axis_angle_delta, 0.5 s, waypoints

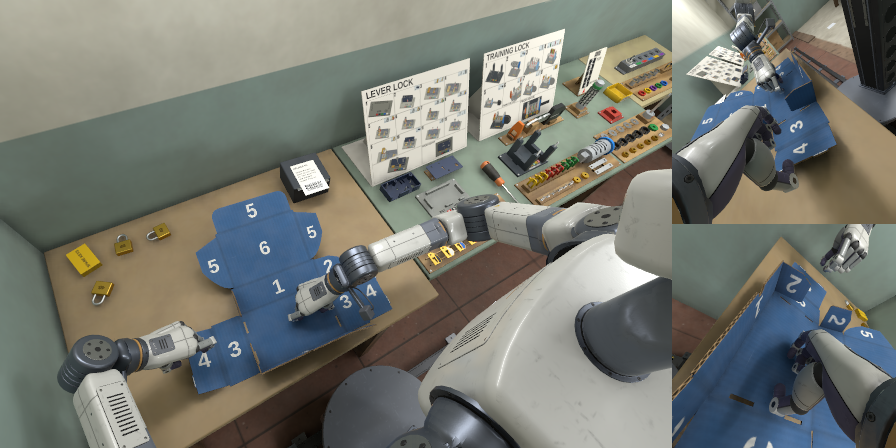R 388 65 -1, 0 0 -100, 35 94 0, 28, tips 16 18 106, 16 77 107, 6 44 74, -10 40 66, -21 39 59. L 468 340 72, -3 -13 -99, 22 97 -14, 28, tips 16 -17 106, 16 -77 108, 6 -44 74, -10 -40 66, -21 -39 60. Base. Camera 197 306 934, 32 -43 -84, -67 -73 12

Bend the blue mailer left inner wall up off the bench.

right position: -0.3 -0.4 -1.5; rotation: -0.92 0.38 0.11 2.3; gripper: 3.2; thumb: 0.0 -0.1 -0.1; index: -0.1 0.7 0.6; middle: 0.0 0.0 0.0; ring: 0.0 0.0 0.0; little: 0.0 0.0 -0.1
left position: 0.1 -0.1 -7.3; rotation: 0.91 -0.42 -0.02 1.9; gripper: 2.8; thumb: 0.1 0.0 0.0; index: 0.0 0.0 0.0; middle: 0.0 0.0 0.0; ring: 0.0 0.0 0.0; little: 0.0 0.0 0.0
base: 0.0 0.0 0.0
